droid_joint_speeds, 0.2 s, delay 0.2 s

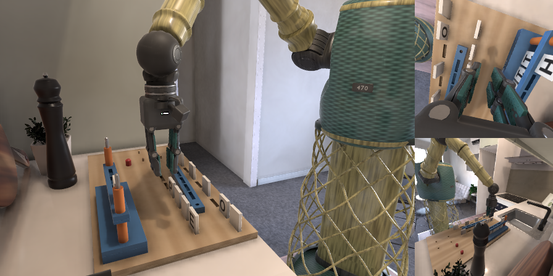R joints 131 14 12 89 -26 -46 -45, 838 -251 142, 1 0 -100, 88 -48 1, 23. Torso joints 730. Base. Camera 1230 186 381, -74 -60 -30, -63 78 0

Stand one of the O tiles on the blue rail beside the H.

[-0.07, -0.02, -0.05, 0.12, -0.03, 0.20, 0.04, 0.79, 0.000, 0.000, 0.000, 0.00]
